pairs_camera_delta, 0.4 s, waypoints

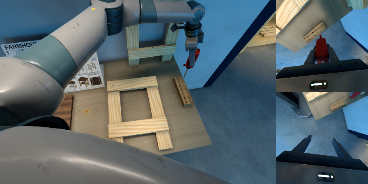R 512 -34 323, 0 49 87, 37 -81 46, 94. L 298 -171 734, 31 56 77, 32 -82 47, 42. Base. Head 19 60. Camera 792, 0 -50 -87

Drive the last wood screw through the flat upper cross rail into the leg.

R: position x=-1 y=+0 z=+0 rotation rx=+0.0 ry=+0.1 rz=-0.1 | L: position x=-157 y=-6 z=-19 rotation rx=-0.5 ry=-0.1 rz=+0.0 grip=-10 | base forward=+0 left=+0 turn_left=+0.0
